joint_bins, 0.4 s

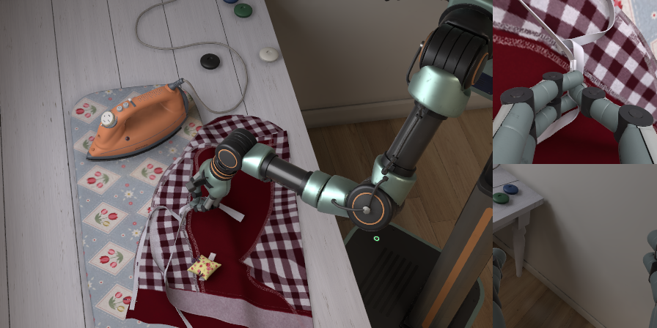R joints -47 21 137 -37 -42 127, 378 -349 258, 85 -31 -43, -16 -92 35, 126, tips 0 -75 146, 12 74 147, -12 74 147. L joints -4 30 89 -157 67 -23, 465 445 71, 31 12 -94, 87 -43 23, 0, tips 0 3 145, 12 -1 146, -12 -3 147. Torso joints 853. Camera -117 1361 1650, 28 -54 -79, -84 -54 8

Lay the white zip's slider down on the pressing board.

128 128 128 128 128 128 255 128 128 128 128 128 128 128 128 128 152 117 103 126 124 163 0 128 128 128 128 128 128 128 128 128 128
